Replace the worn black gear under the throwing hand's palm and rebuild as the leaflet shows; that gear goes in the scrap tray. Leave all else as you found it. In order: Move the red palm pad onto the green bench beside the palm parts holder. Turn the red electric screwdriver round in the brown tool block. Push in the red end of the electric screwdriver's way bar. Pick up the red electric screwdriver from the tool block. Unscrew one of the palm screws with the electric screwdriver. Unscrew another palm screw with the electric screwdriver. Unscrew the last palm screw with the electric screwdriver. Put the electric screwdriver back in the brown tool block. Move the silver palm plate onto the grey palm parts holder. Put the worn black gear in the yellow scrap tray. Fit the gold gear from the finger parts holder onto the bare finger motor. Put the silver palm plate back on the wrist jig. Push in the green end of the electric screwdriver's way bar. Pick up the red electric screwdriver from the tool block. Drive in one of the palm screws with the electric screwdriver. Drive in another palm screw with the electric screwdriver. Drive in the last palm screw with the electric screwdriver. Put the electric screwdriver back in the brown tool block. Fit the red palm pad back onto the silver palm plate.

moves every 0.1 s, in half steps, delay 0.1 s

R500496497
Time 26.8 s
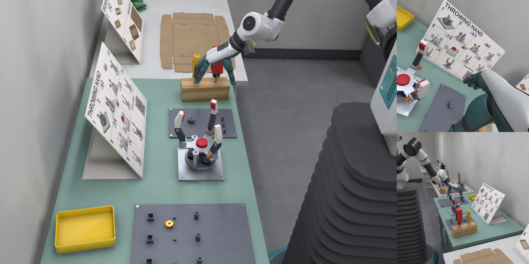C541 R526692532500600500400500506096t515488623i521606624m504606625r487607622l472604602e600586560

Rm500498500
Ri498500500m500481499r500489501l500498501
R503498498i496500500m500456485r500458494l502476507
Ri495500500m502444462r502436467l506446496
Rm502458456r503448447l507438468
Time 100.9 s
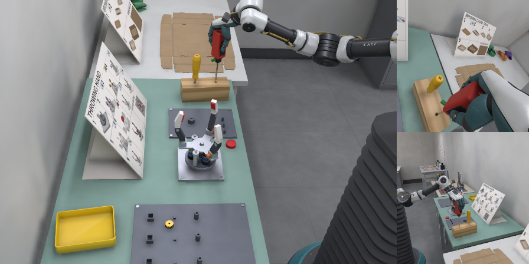C541 R532694595497600499430498571035t520522624i521573626m504571625r487567621l473568609e625677564

R504498499
R506504498500498500500
R504512499
R503516498
R503528498
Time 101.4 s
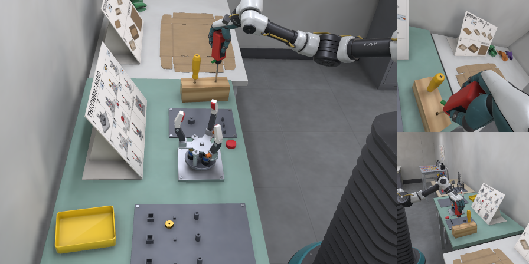C541 R532697595497600499429499570035t520522624i521573626m504571625r487567621l473568609e626677565

R503542498
R503556498
R503560498
R503548498
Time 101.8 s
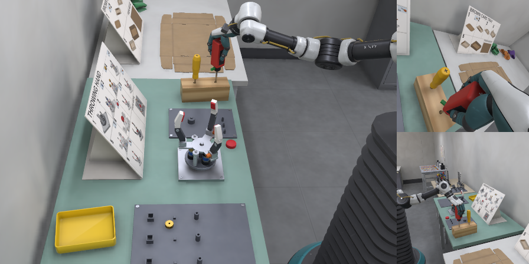C541 R532706595497600499429499570035t520522624i521573626m504571625r487567621l473568609e628680564

R503532498
hold
R504500499t501540484
hold
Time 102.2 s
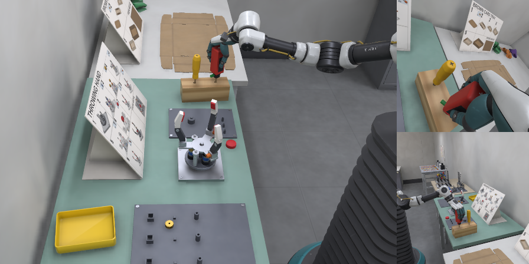C541 R532712595497600499429498570035t520522624i521573626m504571625r487567621l473568609e629683562

hold
Rt500521494i500487497m500494498r500498499
R502498499t499500500i500499500m500499500r500501500
Rt500498500i500502500m500502500r500502500l500502500
R503494498t500496500i500504500m500504500r500504500l500505500
R503472498t498490500i500510500m500511500r500511500l500515500
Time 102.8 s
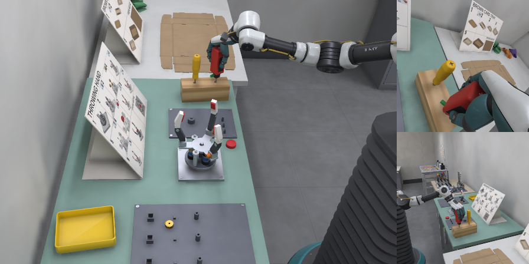C541 R532712595497600499429499570040t521519624i521576626m504574625r487569621l473569609e629683562

R503444498t496488500i500511499m500512500r500514500l500512500
R502408496t495493500i500505499m500506500
R501394487500496500500t496499500l500505500
R493400460502484499500i500498500
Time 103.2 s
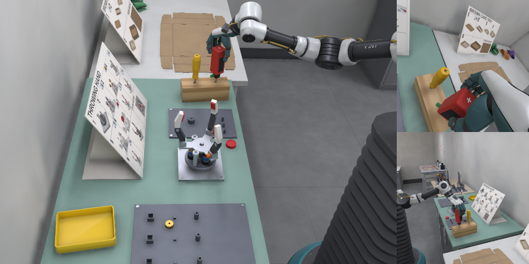C541 R532699595497600499429498570059t516510624i521584625m504583625r487583621l473582609e627678564

R487424431503472498500
R480456401505460496500
R477476388505454496500
R476490379505452496500
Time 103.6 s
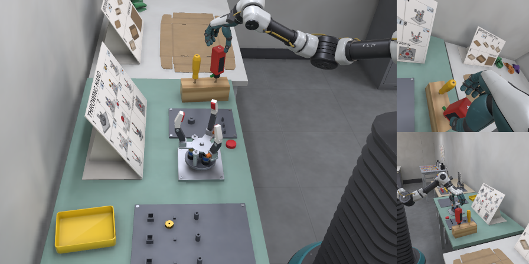C541 R529689582498600501417498555057t515511624i521583625m504583625r487583621l472585609e622678561

R479492379505452496500
R480494378506452498500
R483494381506452498500
R484496380506452498500
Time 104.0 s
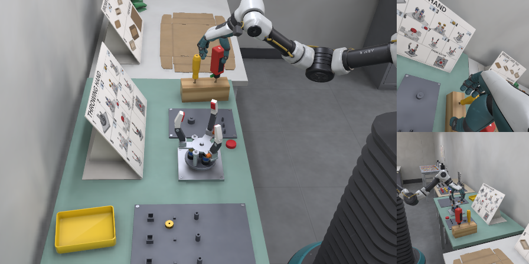C541 R524688557499600505403498523057t515511624i521583625m504583625r487583621l472585609e615684546

R484494380506452498500
R486494379504452499500
R487494381504452499500
R489496379506452501500
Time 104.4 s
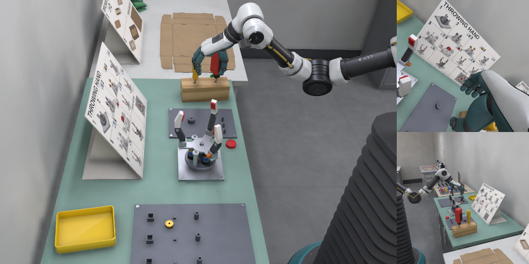C541 R521688534498600509400499491057t515511624i521583625m504583625r487583621l472585609e610687532

R490498378506452501500
R492498380506452501500
R492498380506452501500
R493500381504454502500
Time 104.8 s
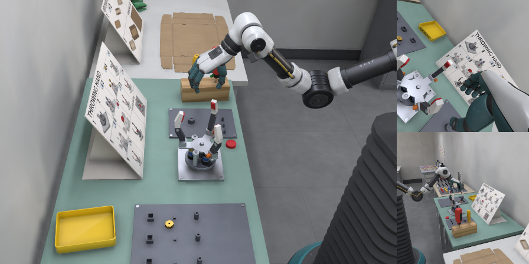C541 R519688515495599511407500464057t515511624i521583625m504583625r487583621l472585609e607688520

R494502390504458502500
R497502411504466502500
R497500435502474503500
R500498463501486502500
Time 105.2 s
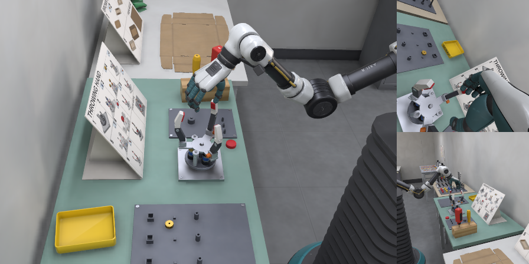C541 R517689494490599513420500440057t515511624i521583625m504583625r487583621l472585609e604686504

hold
hold
hold
Ri500501500
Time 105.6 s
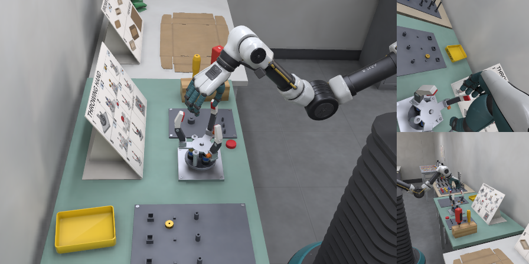C541 R517689493490599513421500438057t515511624i521583625m504583625r487583621l472585609e604685503

Rt499495501i501507501m500504500r500493499l500498500
Rt499486501i502513501m501512501r501477490l502482499
Rt500480500i502520500m502519501r502460467l506461485
Rt500482498i502514499m502519500r503465453l506458464
Ri501508499r502483459l504473456
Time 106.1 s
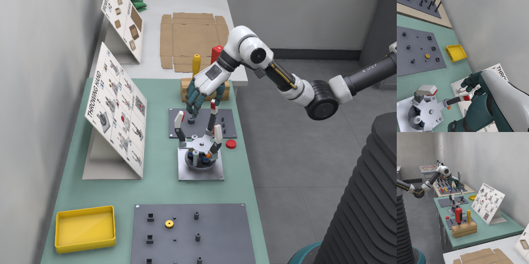C541 R517689493490599513421500438089t515495625i523600626m505597626r489549600l477555602e604685503

Rt500496499i501504499m501506499r501496477l501492466
Rl500500484
Rr500499497l500501495
R502510499t500505501i500495501m500495500r500500498l500501498
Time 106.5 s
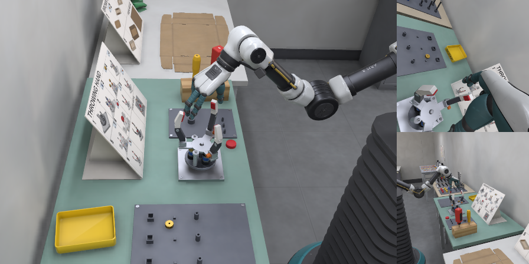C541 R517689493490599513421500438096t515488623i524606624m506606625r490540568l478538562e604685503

R503536500i500495501m500495500
R503568500i500493501
R503594500t500505500i500496500m500495500
R502608499t500506501m500498500
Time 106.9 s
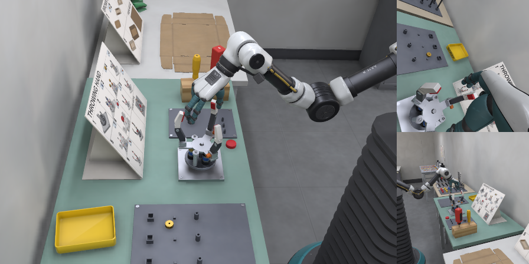C541 R517695493490599513421500438093t515493624i524600625m506602625r490540566l478539560e607688503

R503616498t500518502i499493501m500492500r500500498l501500498
R503608498t500501500i500499500m500498500r500501500l501500500
R504596499t500497499i500501500r500500501
R502574499m500502500r500500501
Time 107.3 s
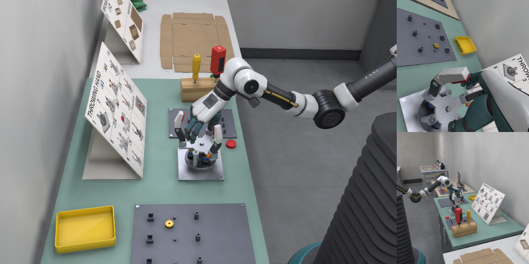C541 R517717493491599513421500438075t515505626i523594626m506595625r490540565l479539559e613696504

R502550499
R502526499t500498500
R504508499500500500500
hold
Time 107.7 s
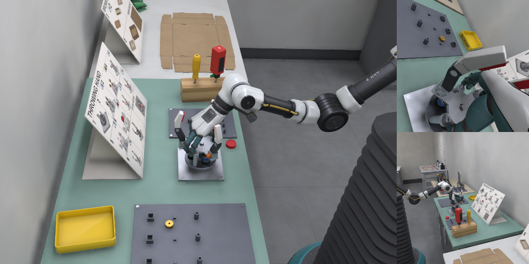C541 R517729493490599513421500438085t515497624i524597626m506597625r490540566l479539560e616699505

hold
R502496499
Rt500506500i500495500m500494500
Rt500512500i500489500m500488500
Rt500512500i500496500m500488500
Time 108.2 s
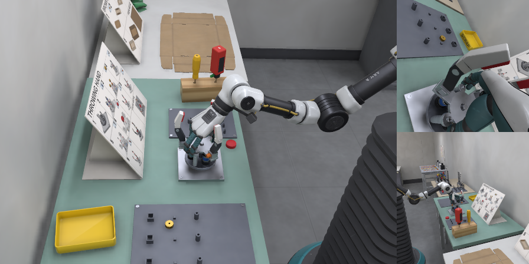C541 R517729493491599512421500438077t514501624i524595625m506592625r490540566l479539560e616699505

Rt501511500i500503500m500488500
Rt501499500m500488500
Rt501506501i500493501m500498500r500500499
Rt501519499i499483501m500495498r500500497l500500498
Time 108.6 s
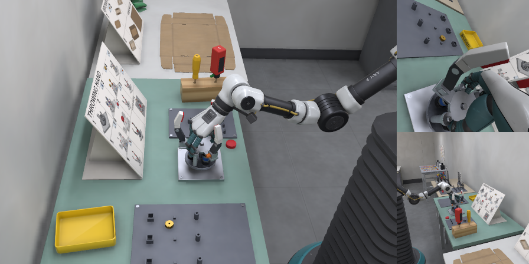C541 R517729493490599512421500438070t515503624i524596626m506581626r490540566l479539560e616699505

Rt502535495i499480500m500489496
Rt502537494i499481500m499487496r500500497l500500497
Rt502537494i499479500m499486497r500500497
Rr500500497l501501498
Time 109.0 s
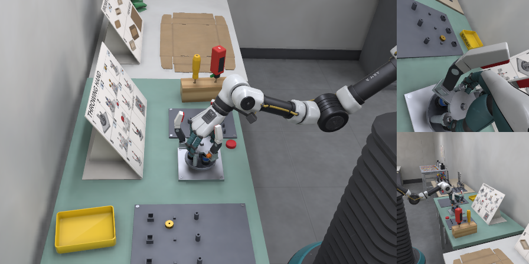C541 R517729493491599512421500438066t515507625i524595625m506581625r490540563l479540557e616699505

Ri499478500r500500497l501501498
Rr500500497l501501498
hold
Rr500501497l500500498
hold
R500494497l500500498
hold
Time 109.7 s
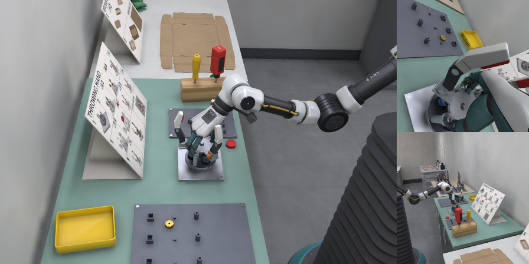C541 R517729493491599512421500438066t515506625i523594625m506581625r491541558l479541553e616699505

Rr499501499l500501498
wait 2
R500478497t501537494r500502499
R500462500
R500446503
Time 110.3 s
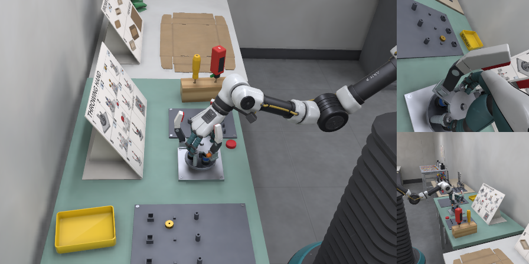C541 R517727493491599512421501438066t514506625i524594625m506580625r490543556l478542551e616698505

R499446513
R496460532
R496478555
R494490576
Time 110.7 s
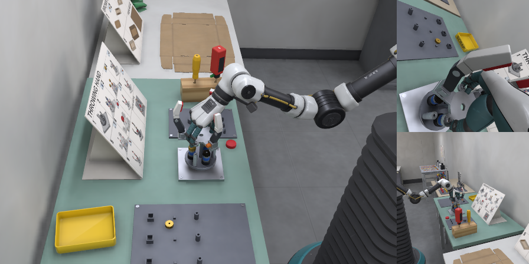C541 R516720498491599512421500438066t513506625i524594625m506581625r490543556l478542551e614696509

R492494588
R490500591
R490500591
R489506590
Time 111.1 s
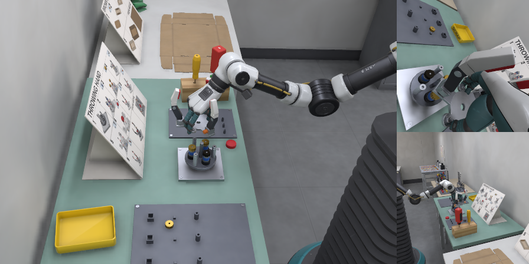C541 R514721513491599512421500438066t513506625i524594625m506581625r490543556l478542551e613695518

R490512589t504537494
R491524586
R492534580
R492542578
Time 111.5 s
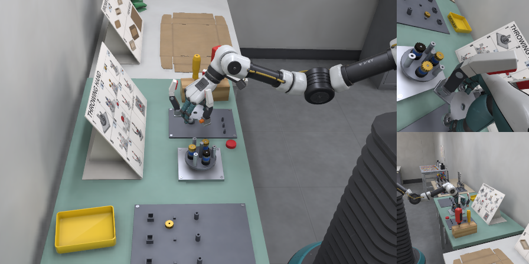C541 R511726532491599512421500438066t514506625i524594625m506581625r490543556l478542551e611689531

R494544574
R493542569
R495544558
R499540536
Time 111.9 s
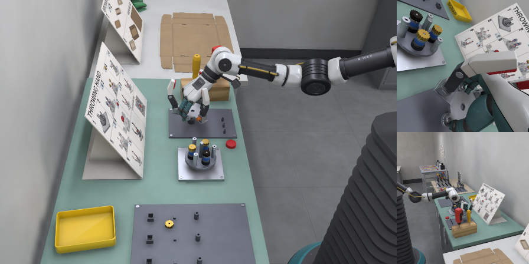C541 R510735544491599512421500438066t514506625i524594625m506580625r490543556l478542551e609685534

R502534513
R504518499
R503502498
hold
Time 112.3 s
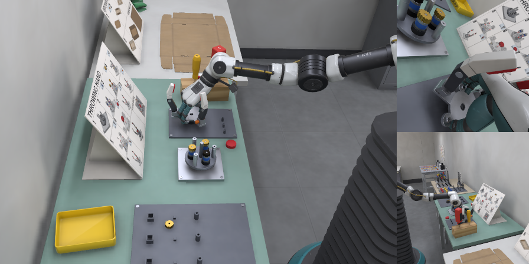C541 R509742548491599512421500438066t514506625i524594625m506581625r490543556l478542551e606681533

hold
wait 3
R505492496
hold
hold
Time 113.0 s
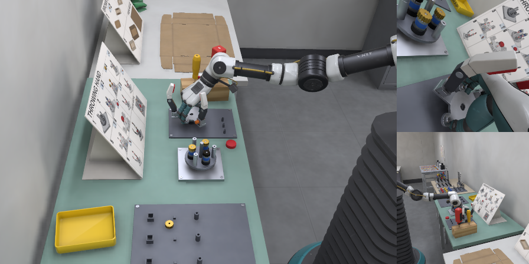C541 R509742548491599512421500438066t514506625i524594625m506581625r490543556l478542551e606681533

R506492498
hold
hold
R504494499504502502500
R506498498507504502500
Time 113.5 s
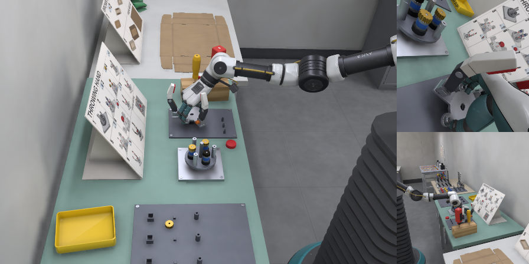C541 R509742548491599512421500438066t514506625i524594625m506581625r490543556l478542551e606682534

R505502496507504502500
R505504496504502502500
R503502498
R503502498
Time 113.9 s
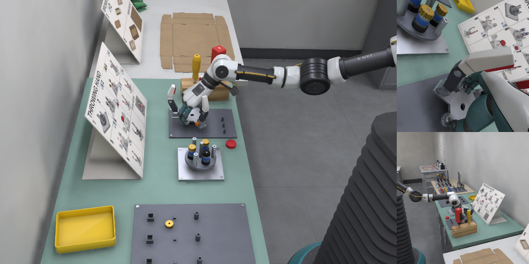C541 R510743548490598516420501440066t514506625i524594625m506581625r490543556l478542551e608684533

R503502498
R503502498
R504500499
hold
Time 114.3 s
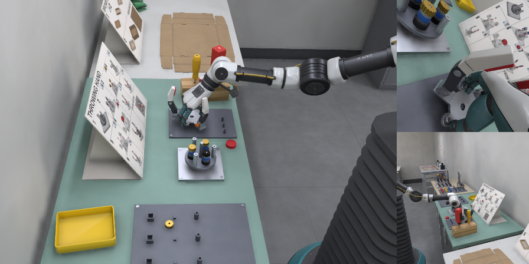C541 R509745548489598516420501440066t514506625i524594625m506580625r490543556l478542551e608684533

hold
R504500499t503528497i499484501m500489498
Rt501510500i500495501m500496500
Rt500499500i500501500m500501500
R506496498500500500500t500497500i500503500m500503500
R506478498t500495500i500505500m500505500
